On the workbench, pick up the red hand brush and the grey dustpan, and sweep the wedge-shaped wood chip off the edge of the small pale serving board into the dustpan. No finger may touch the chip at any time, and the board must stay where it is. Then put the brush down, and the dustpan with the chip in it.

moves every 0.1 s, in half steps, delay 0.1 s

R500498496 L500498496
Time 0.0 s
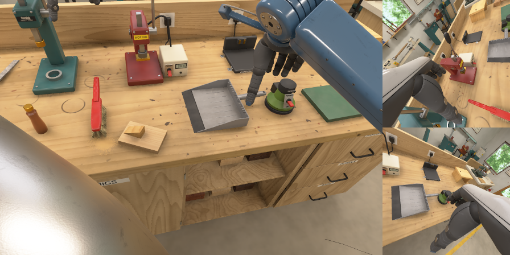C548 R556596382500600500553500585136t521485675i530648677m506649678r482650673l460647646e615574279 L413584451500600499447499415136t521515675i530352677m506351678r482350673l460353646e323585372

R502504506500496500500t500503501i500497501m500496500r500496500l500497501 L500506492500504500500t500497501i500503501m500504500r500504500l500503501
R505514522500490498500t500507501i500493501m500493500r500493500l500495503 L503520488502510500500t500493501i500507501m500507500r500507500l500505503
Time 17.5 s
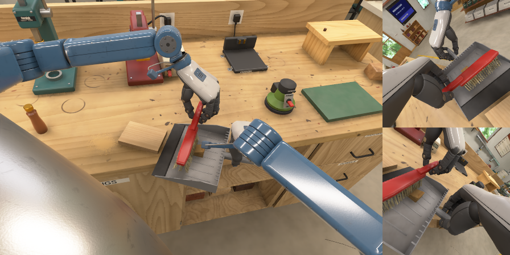C548 R549659364507600501518498598016t522547676i531585678m505583677r482582672l468566645e614607249 L516646400500600503408499540015t523454676i529416678m505419677r483422672l466431649e383600399

L478428505
L482450503
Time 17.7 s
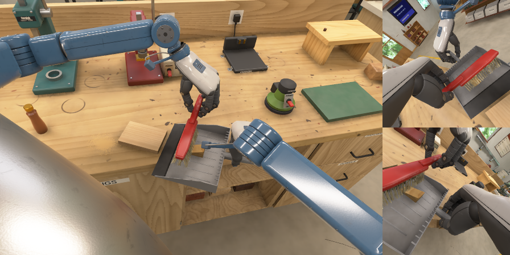C548 R549659364507600501518498598016t522547676i531585678m505583677r482582672l468566645e614607249 L514640401500600503408499540015t523454676i529416678m505419677r483422672l466431649e381597400

L490474499
L496490500
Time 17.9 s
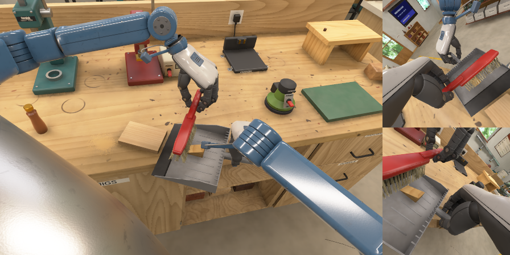C548 R549659364507600501518498598016t522547676i531585678m505583677r482582672l468566645e614607249 L513637401500600503408499540015t523454676i529416678m505419677r483422672l466431649e380596400

hold
hold
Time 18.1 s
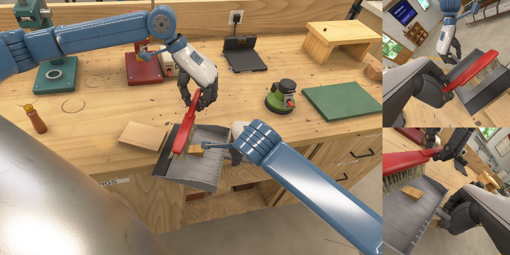C548 R549659364507600501518498598016t522547676i531585678m505583677r482582672l468566645e614607249 L513637401500600503408499540015t523454676i529416678m505419677r483422672l466431649e380596400

L480498505498498502500
L457500511498494502500
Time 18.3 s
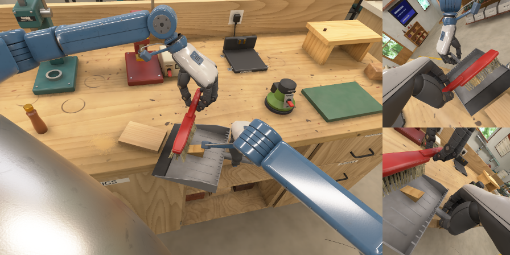C548 R549659364507600501518498598016t522547676i531585678m505583677r482582672l468566645e614607249 L512637402500600503408499539015t523454676i529416678m505419677r483422672l466431649e379596400

L426502524498488500500
L406504530498486500500e411482478
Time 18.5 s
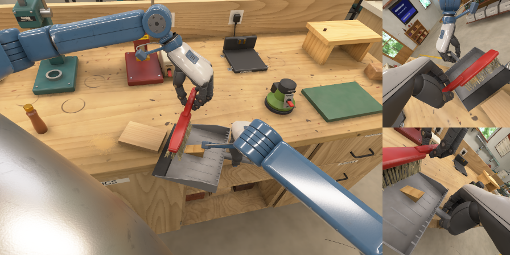C548 R549659364507600501518498598016t522547676i531585678m505583677r482582672l468566645e614607249 L506638404499600502407499536015t523454676i529416678m505419677r483422672l466431649e372595398

L393506537498484502500e401474474
L391508537498484502500e406472470
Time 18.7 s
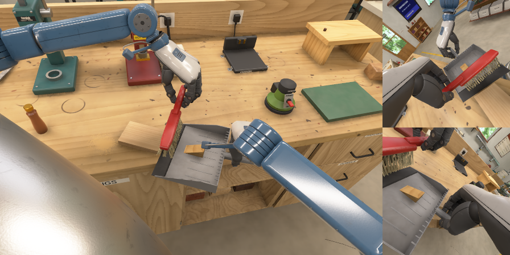C548 R549659364507600501518498598016t522547676i531585678m505583677r482582672l468566645e614606249 L495639408500600503405499531015t523454676i529416678m505419677r483422672l466431649e361592396

L391508537498484502500
L393506537498484502500
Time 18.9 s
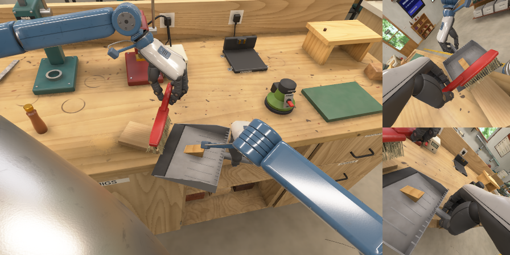C548 R549659364507600501518498598016t522547676i531585678m505583677r482582672l468566645e614607249 L483640412500600502403499525015t523454676i529416678m505419677r483422672l466431649e351589392

L393506537498484502500
R502496498500500500500 L393508537498484502500
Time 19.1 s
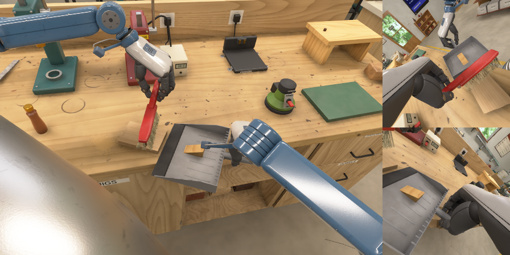C548 R549659364507600501518498598016t522547676i531585678m505583677r482582672l468566645e614607249 L473641416499600502402499519015t523454676i529416678m505419677r483422672l466431649e341585387

R506484502502500506500 L391508537498484504500
R514470507503500512500 L393506537498484504500
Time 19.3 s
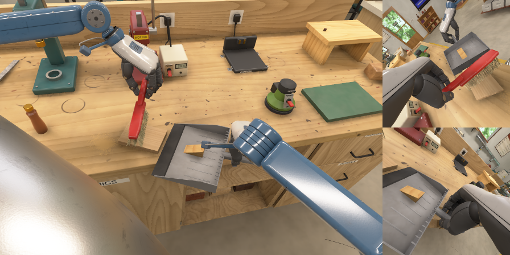C548 R549659365505600501518498598016t522547676i531585678m505583677r482581672l468566645e614606248 L461642420499600502401499514015t523454676i529416678m505419677r483422672l466431649e333580382

R521456517507502518500 L393504537498484502500
R522454531507504520500l500501501 L394506535498484502500
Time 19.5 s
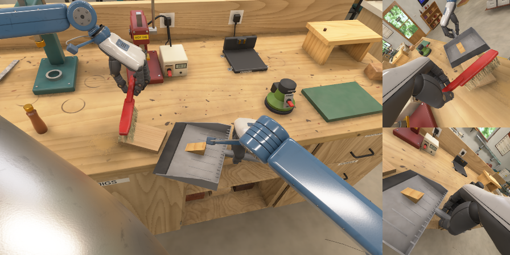C548 R550655366500600503518497598016t523547676i530585678m505583677r483581672l468565645e616604246 L450643424499600502400498508015t523454676i529416678m505419677r483422672l466431649e325575377

R512466561505512514500l499502502 L393508537498484502500
R503484586502518506500l499503503e475508583 L393508537498484502500
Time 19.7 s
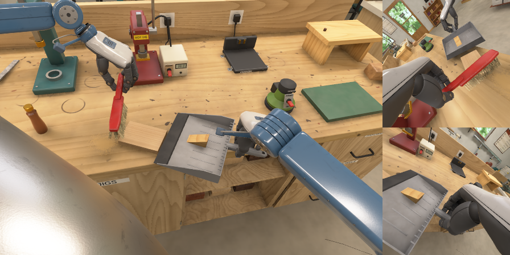C548 R552651372494600505522497598016t522547676i530585678m505583677r483581672l468566645e615604249 L439644428498600501400498502015t523454676i529416678m505419677r483422672l466431649e319569372

R496494604500522500500e461514606 L393510537498484502500
R495498606500522498500l498503503e455514607 L400516536498484504500
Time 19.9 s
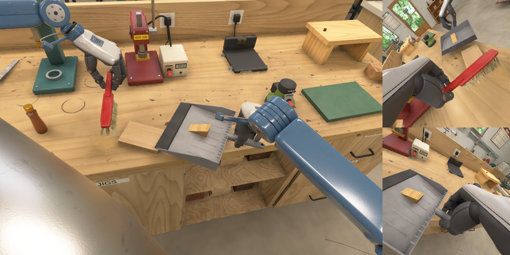C548 R552651383494600504529498596016t522547676i531585678m505583677r482581672l468566646e612605259 L428645432498600501400498497015t523454676i529416678m505419677r483422672l466431649e314563368

R496498604502522496500l498504502e449514605 L428534524
R496502598502520494500e448510601 L459548510500494502500
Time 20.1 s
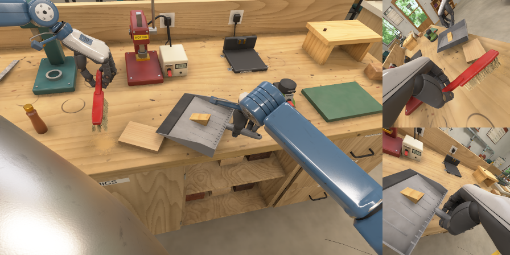C548 R551651393496600503536498593016t522547676i531585678m505583677r482582672l468566646e607606270 L419648436497600500400497492015t523454676i529416678m505419677r483422672l466432649e312560366

R497514578501516490500e451506585 L486546499502498502500
R497530552497510488500 L498532494506498502500
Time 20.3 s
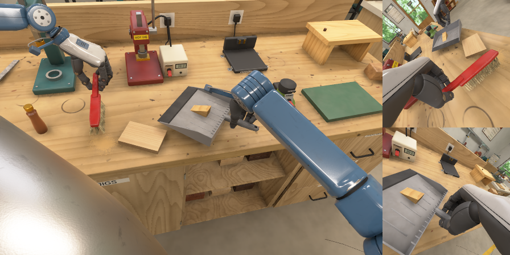C548 R551653403499600502541498591016t523547676i531585678m505583677r482581672l467567646e602606279 L417654436497600501400497491015t523454676i529416678m505419677r483422672l466432649e312561365

R498534526497504486500 L502516492510500503500
R499528512497500486500 L502506492510500503500
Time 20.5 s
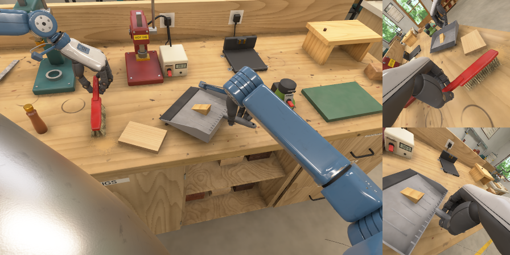C548 R551657406504600500543499590016t523547676i531585678m505583677r482581672l467567646e599607284 L417657436496600504400496491015t523454676i529416678m505419677r483422672l466432649e312560365

R498520502497500488500 L500498494
R498512500497500492500l501497498
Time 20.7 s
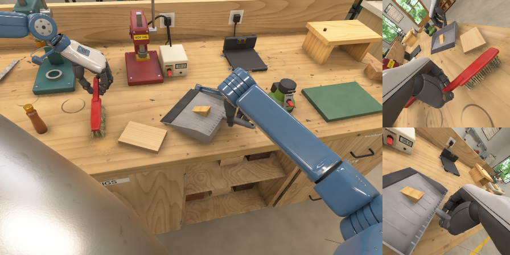C548 R551659407509600498543498590016t522547676i530585678m505583677r482581672l466569648e597607286 L417657436495600507401496491015t523454676i529416678m505419677r483421672l466432649e311560365

Rl502497498
R500502498
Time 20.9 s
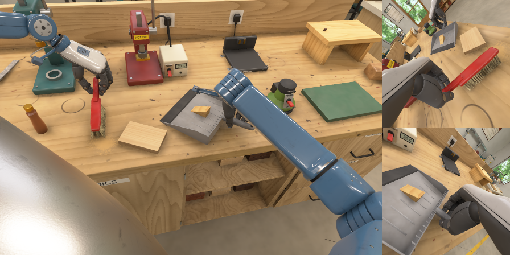C548 R551660407510599497543498590016t522547676i531585678m505583677r482581672l467567646e597607287 L417657436495600506401496491015t523454676i529416678m505419677r483421672l466432649e311560365

hold
R500498496500500498500
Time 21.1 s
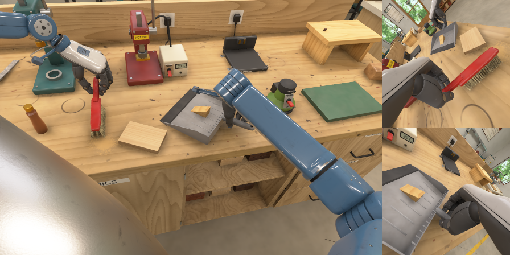C548 R551660407510599497543498590016t523547676i531585678m505583677r482581672l468566646e596607287 L417657436495600506401496491015t523454676i529416678m505419677r483421672l466432649e311560365

R500498498500500496500t500525492i499487496m501492497r500497499 L500500498504500498500t501474491i499516494m501508497r500502499l501501498
R500498498496500494500t500509498i500495499m500497499r500499500 L500500496506500500500t500491498i500506498m500503499r500501500l500500499
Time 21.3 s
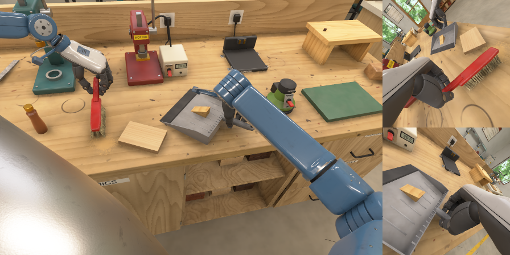C548 R551660407511599497543498590016t522547676i530585678m506583677r482582672l468566646e596607287 L418657436495600507400496491016t523454676i529416678m505419678r483421672l467432648e311560365

R500498498495500492500t500499500i500501500m500501500r500501500 L500500494508500502500t500501500i500499500m500499500r500499500l500499501
R498498498495500490500l500501500 L500500496510500503500
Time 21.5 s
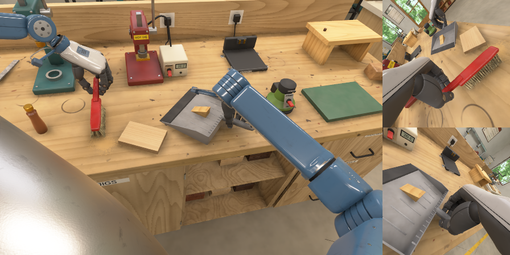C548 R551660407513599495543498590018t523546677i531586678m505584678r482582673l468566646e596607288 L417657436495599510401495491018t523456677i529416678m505418678r482421672l467432648e311559364

R498498500495500490500i500501500r500501500 L500500496512500503500i500499500r500499500l500498501
R498498500495500490500t500500499i500501500m500501500r500501500l499502500 L502498494512500503500t500500499i500499500m500499500r500499500
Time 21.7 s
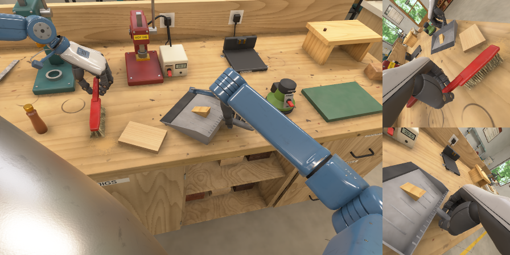C548 R551660407518598493542499591020t523545677i531587678m505585678r482583672l468567646e595606290 L417657436493599515401495491020t523457677i529415679m505417678r483420672l467430649e310558364

R498498498495500490500t500498500i500503500m500503500r500503500l499503501 L502496494512500501500t500502500i500497500m500497500r500497500l499497500
R498496498495500492500t500494500i500507500m500507500r500509500l497512505 L502494494510500501500t499505500i500493500m500491500r500491500l498489503
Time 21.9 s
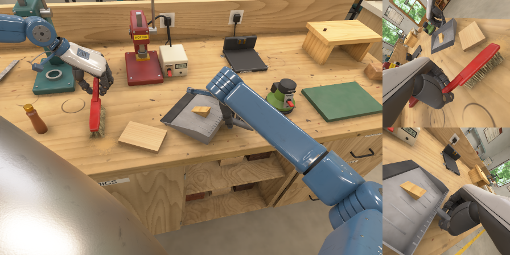C548 R551660407520598492542499591022t523544676i531588678m505586678r482584672l468569646e593606292 L418657436493598517401495490022t523458676i529414678m505416678r483419672l466429649e310557363

R500492498496500494500t499491500i500509500m500510500r500512500l497519507 L500492496t499508500i500491500m500489500r500488500l498484504
R500488498t499490500i499511500m500511500r500513500l495526507 L502488496504500500500t499508500i501490500m500488500r500488500l496478505
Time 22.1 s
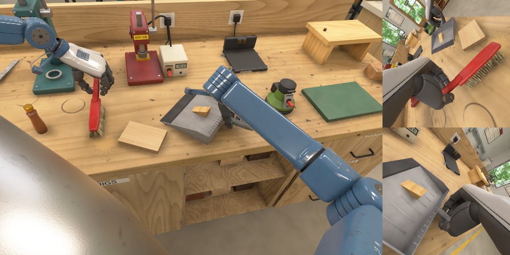C548 R551660407522597490542499591032t522539677i531594678m505592678r482591672l465579651e593605294 L417657436493598520401494490032t522462677i529408678m505409678r483412672l465420652e309556362

R500482496t499491500i499511500m500511500r500512500l498519504 L500480496t499509500i501490500m500489500r500487500l498484503
R500462498t500490500i499511500m500511500r500512500l498518502e501480514 L500460496t499509500i500490499m500489500r500486500l498480501
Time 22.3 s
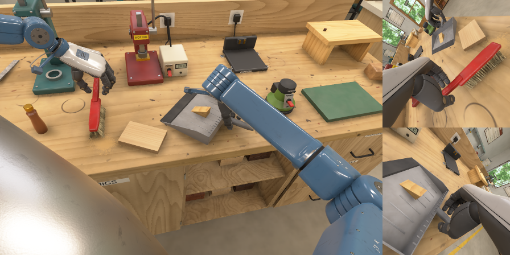C548 R551659407523597490542499591045t521533677i530601678m505599678r482599672l463596654e593604294 L417656436493598521401495490044t522467676i530402678m505402678r482404672l462406655e309555362

R500438496t500491500i500509500m500509500r500510500l498515501e505468516 L500438496t500509500i500490499m500490500r500487500l499484500
R503418490i500504500l498512500e509462515 L503418490i500493500l499487500
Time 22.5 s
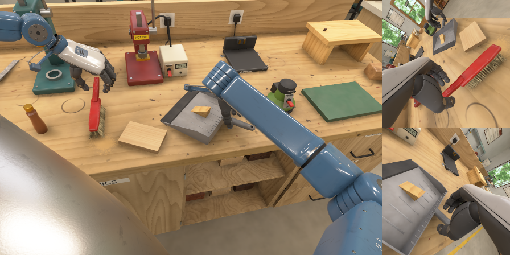C548 R551653407523597490542499591058t522527677i530608678m505606678r482607673l462606655e594601295 L417650436493597521401495490056t521473676i530395678m505395678r482394672l462395655e308553361

R503408482e511464511 L503408478
R506400470i500499500e518460505 L506400466
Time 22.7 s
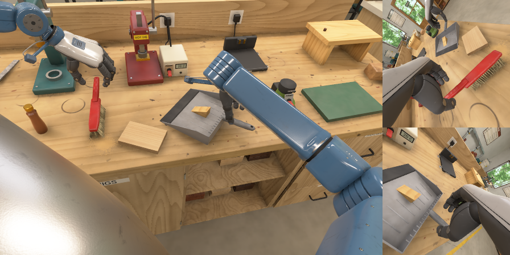C548 R551644405523597491542499591062t521525677i530609678m505608678r482609672l461611655e596598295 L418641435493597521401495490062t522475676i530392678m505392678r482391672l461389655e307549359

R507398458e522456499 L509398456l500499500
R509398454 L511400455
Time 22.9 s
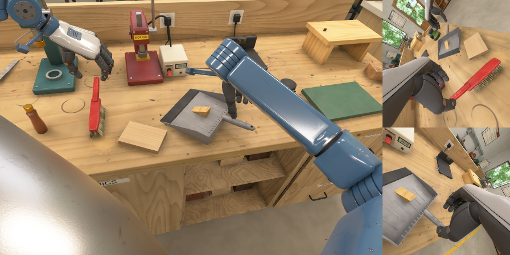C548 R552634402523597491542498591063t521524677i530608678m505608678r482609672l461612655e599593294 L418631431493597521401495490063t522476676i530391678m505392678r482391672l461389655e305545356

R509408456 L511408457e491486483
R508428468 L508430466
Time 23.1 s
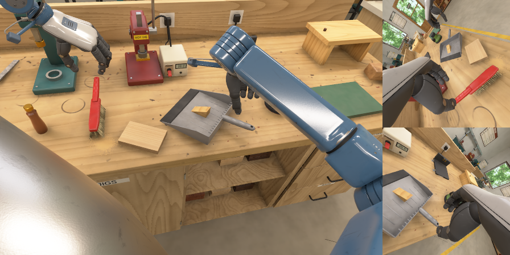C548 R553624397523597491542498591063t521524677i530608678m505608678r482609672l461612655e601589293 L420621426493597522401495490063t522476676i530391678m505392678r482391672l461388655e304541353

R505452478 L503454476
R503476490 L501478488
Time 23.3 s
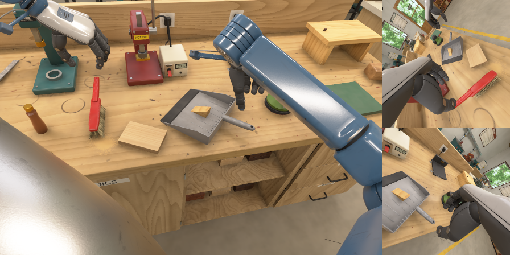C548 R553619395523597491542498591063t521524677i530608678m505608678r482609672l461612655e602587293 L420616424493597522401495490063t522476676i530391678m505392678r482391672l461388655e303540351

R500492496
hold
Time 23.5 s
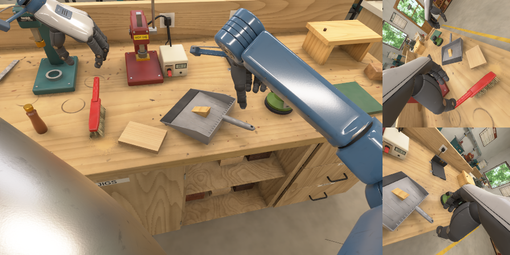C548 R553618395523597490542499591063t521524677i530608678m505608678r482609672l461612655e602587293 L420615423493597521401495490063t522476676i530391678m505392678r482391672l461388655e303540351

L502498496
hold
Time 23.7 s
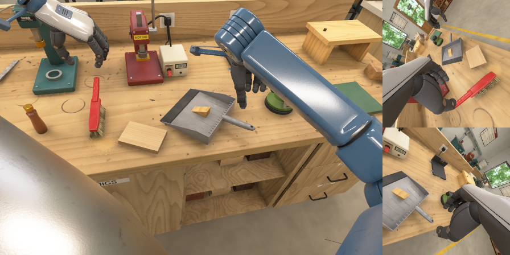C548 R553618395523597490542499591063t521524677i530608678m505608678r482609672l461612655e602587293 L420615424493598521401495490063t522476676i530391678m505392678r482391672l461388655e303540351

hold
R500496494
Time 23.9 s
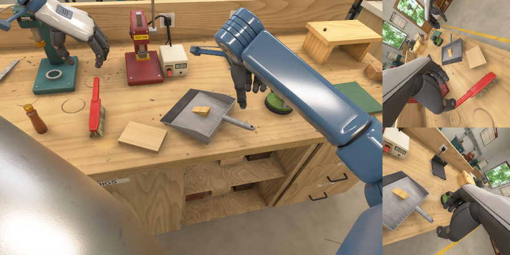C548 R553618395523597490542499591063t521524677i530608678m505608678r482609672l461612655e602587293 L420615423493598521401495490063t522476676i530391678m505392678r482391672l461388655e303540351

L502496496
hold
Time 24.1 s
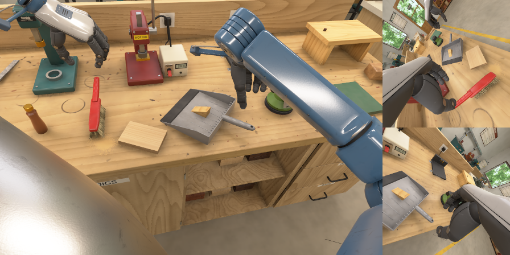C548 R553618395523597490542499591063t521524677i530608678m505608678r482609672l461612655e602587293 L420615423493598521401495490063t522476676i530391678m505392678r482391672l461388655e303540351

R502498496
hold
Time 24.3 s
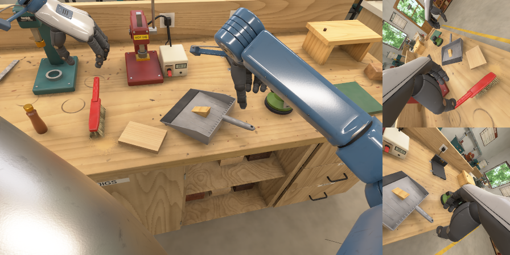C548 R553618395523597490542499591063t521524677i530608678m505608678r482609672l461612655e602587293 L420615423493598521401495490063t522476676i530391678m505392678r482391672l461388655e303540351

L500498496
hold
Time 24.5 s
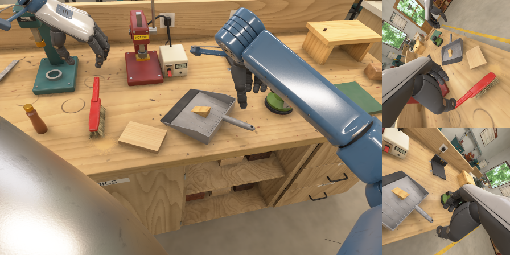C548 R553618394523597490542499591063t521524677i530608678m505608678r482609672l461612655e602587293 L420615423493598521401495490063t522476676i530391678m505392678r482391672l461388655e303540351

hold
hold
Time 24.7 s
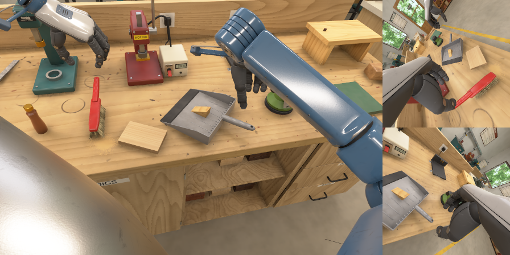C548 R553618394523597490542499591063t521524677i530608678m505608678r482609672l461612655e602587293 L420615423493598521401495490063t522476676i530391678m505392678r482391672l461388655e303540351

hold
hold
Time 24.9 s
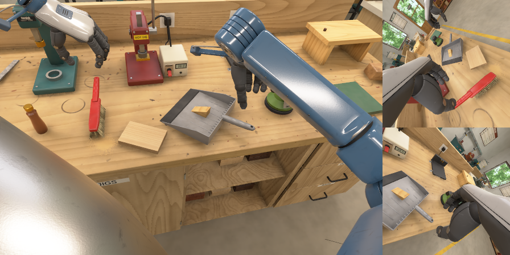C548 R553618394523597490542499591063t521524677i530608678m505608678r482609672l461612655e602587293 L420615423493598521401495490063t522476676i530391678m505392678r482391672l461388655e303540351

hold
hold
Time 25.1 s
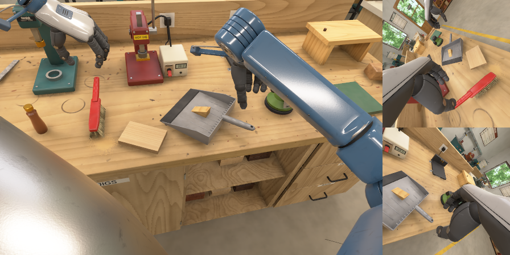C548 R553618394523597490542499591063t521524677i530608678m505608678r482609672l461612655e602587293 L420615423493598521401495490063t522476676i530391678m505392678r482391672l461388655e303540351

done
